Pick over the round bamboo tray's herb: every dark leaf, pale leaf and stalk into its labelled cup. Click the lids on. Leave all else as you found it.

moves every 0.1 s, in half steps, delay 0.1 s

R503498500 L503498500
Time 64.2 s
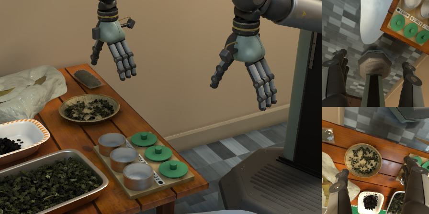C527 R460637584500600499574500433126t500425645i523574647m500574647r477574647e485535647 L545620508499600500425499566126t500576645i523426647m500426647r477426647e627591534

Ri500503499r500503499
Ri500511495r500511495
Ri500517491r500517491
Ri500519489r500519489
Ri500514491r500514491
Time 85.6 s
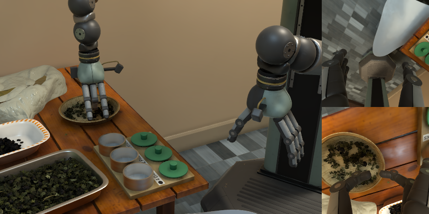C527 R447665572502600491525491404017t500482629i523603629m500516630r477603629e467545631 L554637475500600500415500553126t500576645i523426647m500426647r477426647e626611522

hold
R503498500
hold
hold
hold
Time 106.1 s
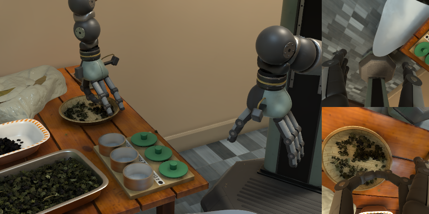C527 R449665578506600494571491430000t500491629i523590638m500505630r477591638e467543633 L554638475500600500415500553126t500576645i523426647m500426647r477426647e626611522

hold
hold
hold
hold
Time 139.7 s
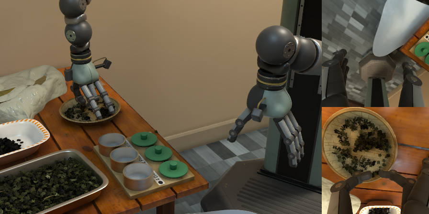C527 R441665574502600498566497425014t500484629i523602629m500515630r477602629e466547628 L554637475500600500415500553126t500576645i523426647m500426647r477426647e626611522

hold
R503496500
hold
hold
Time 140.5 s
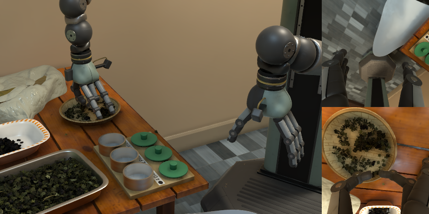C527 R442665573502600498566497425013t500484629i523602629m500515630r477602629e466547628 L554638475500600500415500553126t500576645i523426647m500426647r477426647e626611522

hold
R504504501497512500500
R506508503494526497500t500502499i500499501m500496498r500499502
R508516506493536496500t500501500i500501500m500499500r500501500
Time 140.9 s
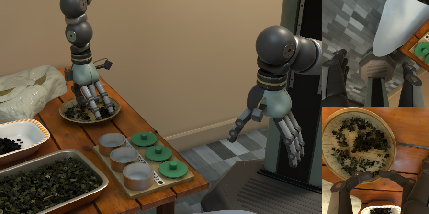C527 R442666573503600496562495421013t500484629i523602629m500515630r477602629e466547629 L554638475500600500415500553126t500576645i523426647m500426647r477426647e626611522

R508524506494538497500t500502499i500500501m500497499r500499501
R507534504496524499500t500505498i500496504m500493497r500495504
R504538501t500501500i500499500m500499500r500499500
R501530501500502500500m500501501
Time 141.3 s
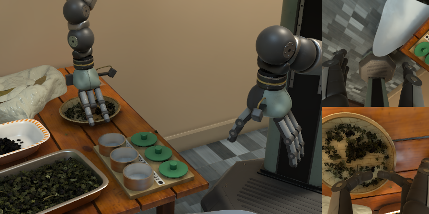C527 R443672574504600492543491410006t500487628i523601631m500510628r477598633e467549629 L554637475500600500415500553126t500576645i523426647m500426647r477426647e626611522

R499514499t500498501i500503497
R499506499r500506495
R497506500t500499501
R497506500r500503498
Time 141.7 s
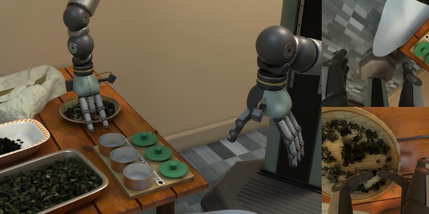C527 R442676574504600492543491410009t500486628i523599632m500512630r477599632e468552628 L554637475500600500415500553126t500576645i523426647m500426647r477426647e626611522

R499506499r500502498
R499504499i500504496
R499504499r500502498
Rm500501501
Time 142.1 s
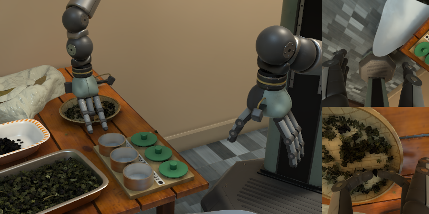C527 R442677574504600492543491410009t500486629i523600632m500512630r477602630e468553627 L554637475500600500415500553126t500576645i523426647m500426647r477426647e626611522

R501502499
hold
Rt500499501m500502501
Ri500503497m500501501
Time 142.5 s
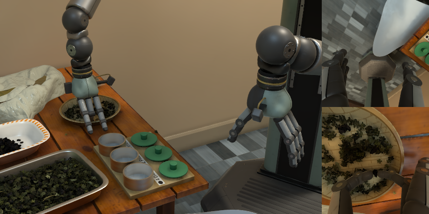C527 R441678574504600492543491410009t500486628i523600632m500512630r477603629e468554626 L554638475500600500415500553126t500576645i523426647m500426647r477426647e626611522

Rt500501499i500502498m500498499r500498502
R501500499t500503499i500499501m500496498r500494505
Ri500496503
Ri500495504r500494505
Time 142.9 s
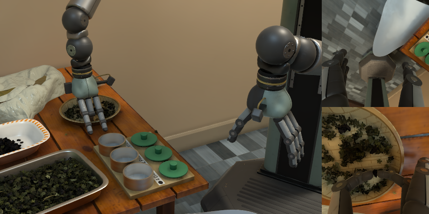C527 R441678574504600492543491410008t500486628i523598633m500512629r477600632e468554626 L554638475500600500415500553126t500576645i523426647m500426647r477426647e626611522

Ri500495504m500496499r500494505
Ri500494504r500494505
Ri500496503r500493505
R501498499r500496503
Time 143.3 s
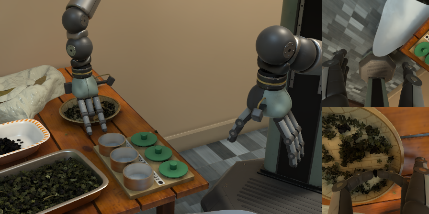C527 R441678574504600492543491410007t500486628i523592638m500511630r477593637e468554626 L554637475500600500415500553126t500576645i523426647m500426647r477426647e626611522

R501494499i500498501r500499501
R503490500t500503499i500499500r500499501
R501478501r500500499
R501466501t500502499i500499500m500498499r500501499
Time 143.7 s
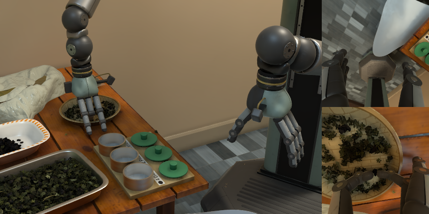C527 R442676574504600492543491410006t500487628i523589640m500511630r477591639e468553627 L554638475500600500415500553126t500576645i523426647m500426647r477426647e626611522

R501450501i500498501r500504497
R503438500i500499500r500499500
R501450499i500501499r500499500
Ri500502499r500499500
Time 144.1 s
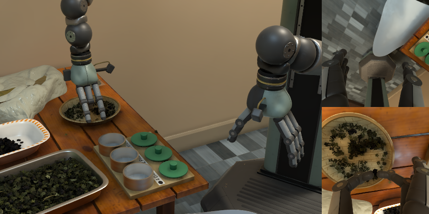C527 R441666573503600492543491410006t500487629i523588640m500511630r477591638e467547630 L554637475500600500415500553126t500576645i523426647m500426647r477426647e626611522

R501496501
hold
hold
hold
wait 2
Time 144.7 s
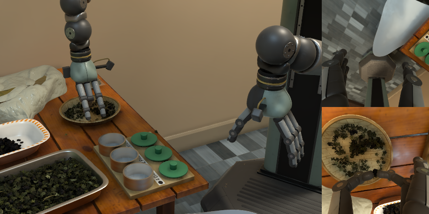C527 R441665574504600492543491410006t500487629i523590639m500511630r477591638e467546631 L554638475500600500415500553126t500576645i523426647m500426647r477426647e626611522

hold
hold
hold
hold
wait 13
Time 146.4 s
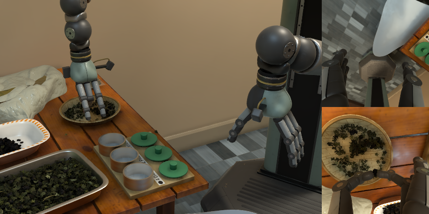C527 R441665574504600492543491410006t500487629i523590639m500511630r477591638e467546631 L554638475500600500415500553126t500576645i523426647m500426647r477426647e626611522

hold
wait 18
R517494472
R533490440
R546486413499498499500
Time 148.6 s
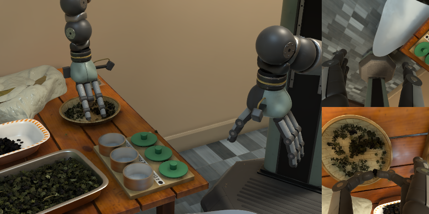C527 R443665572504600492543491410006t500487629i523590639m500511630r477591638e467546630 L554637475500600500415500553126t500576645i523426647m500426647r477426647e626611522

R552486399
R555488393497498500500
R558492393497498500500e495536432
R558494393497498500500
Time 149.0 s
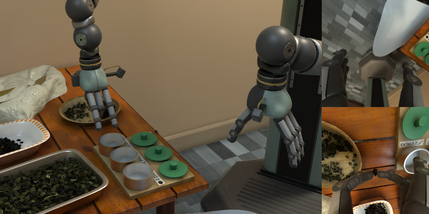C527 R453662551505599490544489411006t500487629i523590639m500511630r477591638e466554621 L554638475500600500415500553126t500576645i523426647m500426647r477426647e626611522

R556496392
R556500395497500497500
R556500392
R556500392497498500500
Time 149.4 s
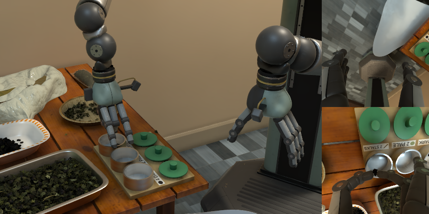C527 R465662528506599489544487411006t500487629i523590639m500511630r477591638e466562604 L554638475500600500415500553126t500576645i523426647m500426647r477426647e626611522

R556500395497498500500
R556506395497498500500
R554510397497498500500
R545512417
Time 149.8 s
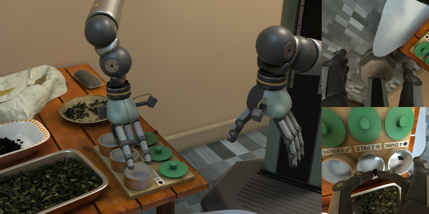C527 R477663504507599487545485412006t500487629i523590639m500511630r477591638e471569584 L554637475500600500415500553126t500576645i523426647m500426647r477426647e626611522

R535510438497500500500
R519506468
hold
hold
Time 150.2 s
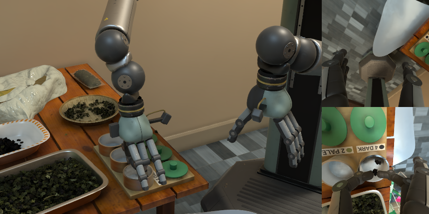C527 R484665490507599486546484412006t500487629i523590639m500511630r477591638e477572571 L554638475500600500415500553126t500576645i523426647m500426647r477426647e626611522

hold
hold
Rt500501500m500499500
Rt500501500
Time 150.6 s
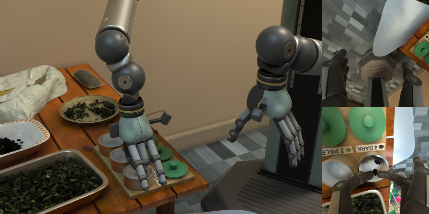C527 R484665490507599486546484412006t500487629i523590639m500511630r477591638e477572571 L554638475500600500415500553126t500576645i523426647m500426647r477426647e626611522

Rt500499500m500501500
hold
Rt500498500m500502500
Rt500497500i500502499m500503500r500502499
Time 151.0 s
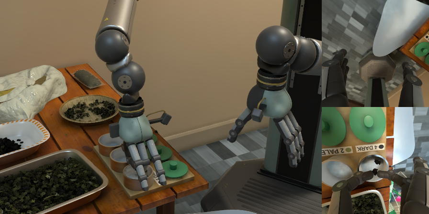C527 R484665490507599486546484412007t500486629i523590639m500511630r477591638e477572571 L554638475500600500415500553126t500576645i523426647m500426647r477426647e626611522

Rt500495500i500507495m500505500r500507495
Ri500509493r500508494
Ri500509493m500503501r500508494
Ri500507495r500506495
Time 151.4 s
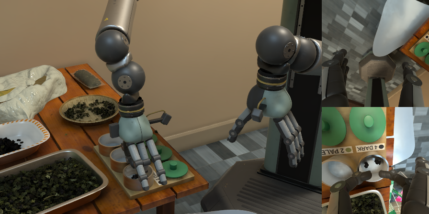C527 R484665490507599486546484412015t500483629i523595635m500515630r477596634e477572571 L554638475500600500415500553126t500576645i523426647m500426647r477426647e626611522

Rr500504497
Ri500502498
Rr500501499
hold
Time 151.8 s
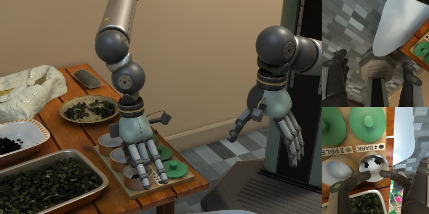C527 R484665490507599486546484412018t500481629i523601631m500517631r477602629e477572571 L554638475500600500415500553126t500576645i523426647m500426647r477426647e626611522

R500496511i500503497
R491490545500498500500
R479486582i500504496e467484575
R472484611500496500500i500503497
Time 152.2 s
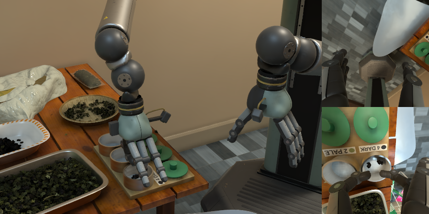C527 R483665494507599486546484413018t500481629i523600632m500517631r477602629e475571575 L554638475500600500415499553126t500576645i523426647m500426647r477426647e626611522

R470488627
R469492631501496499500
R467496630503496500500i500503498
R470496627501496501500
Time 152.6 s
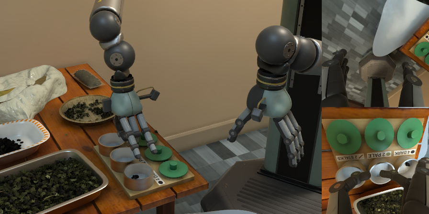C527 R476662520507599486548484414018t500481629i523600632m500517631r477602629e468565599 L554637475500600500415500553126t500576645i523426647m500426647r477426647e626611522

R469496631500496500500i500503497
R467496630500496500500
R467498627500496500500
R469500631501496499500
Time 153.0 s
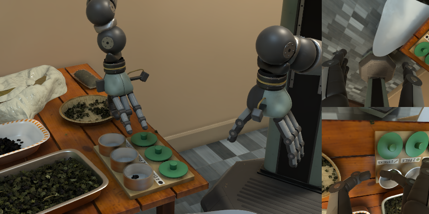C527 R469662548507599487551485415018t500481629i523602629m500517631r477602629e466554622 L554637475500600500415500553126t500576645i523426647m500426647r477426647e626611522

R467502633501496499500
R466506628500496500500
R469508623
R473506604501498501500
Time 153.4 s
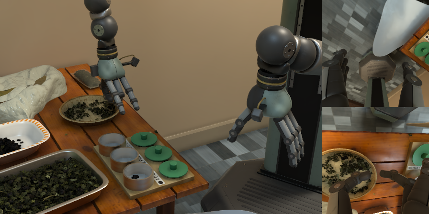C527 R461663576508599488554485417018t500481629i523603629m500517631r477602629e469539638 L554637475500600500415500553126t500576645i523426647m500426647r477426647e626611522

R482504576
R492502538500498500500
hold
R501498501
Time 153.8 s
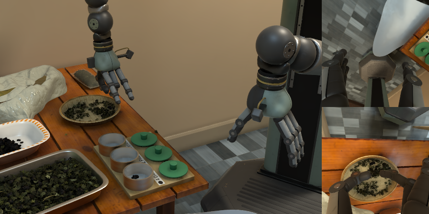C527 R457665593508599488555486418018t500481629i523603629m500517631r477602629e470532642 L554637475500600500415500553126t500576645i523426647m500426647r477426647e626611522

hold
hold
hold
hold
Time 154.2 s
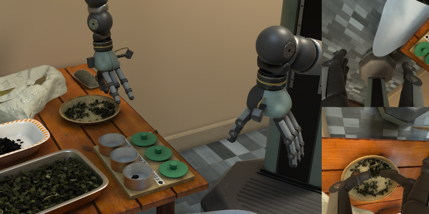C527 R457665593508599488555486418018t500481629i523603629m500517631r477602629e470532642 L554637475500600500415500553126t500576645i523426647m500426647r477426647e626611522

hold
hold
hold
hold
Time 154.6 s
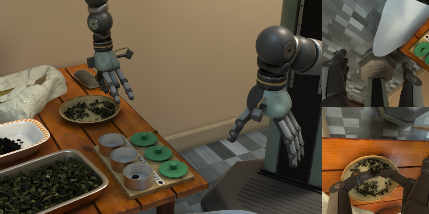C527 R457665593508599488555486418018t500481629i523603629m500517631r477602629e470532642 L554638475500600500415500553126t500576645i523426647m500426647r477426647e626611522

hold
hold
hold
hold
